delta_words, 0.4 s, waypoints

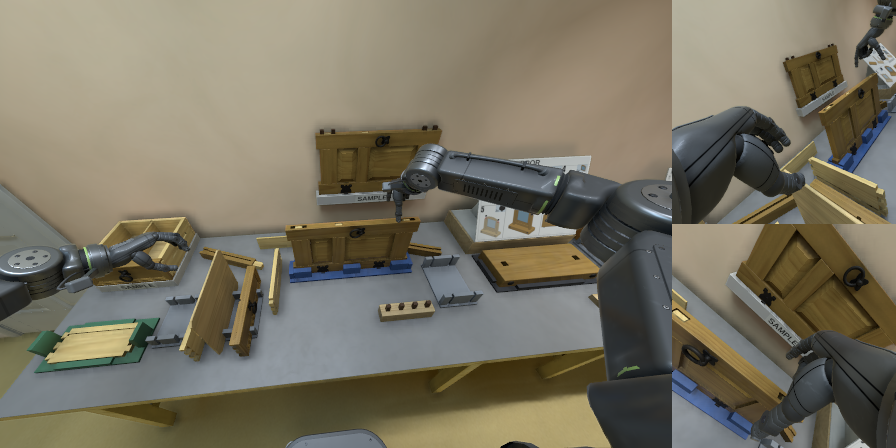R 164 404 497, 1 100 -3, -11 3 99, 57, tips 13 -8 104, 13 87 104, 6 36 63, -8 34 56, -18 32 52. L -368 416 329, 53 82 20, -31 40 -86, 35, tips 13 -16 104, 17 -63 105, 3 -64 105, -10 -64 102, -23 -66 92. Base. Head -5 43. Camera 719, 0 68 73, 100 0 0

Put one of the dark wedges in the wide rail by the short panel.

R right 19 down 48 near 77 tipaway 0 close 31t499522501i499477501m500500500r500500500l500501499 L near 1 open 1t500501500i500500500m500499500r500501500l500501500 B500500500
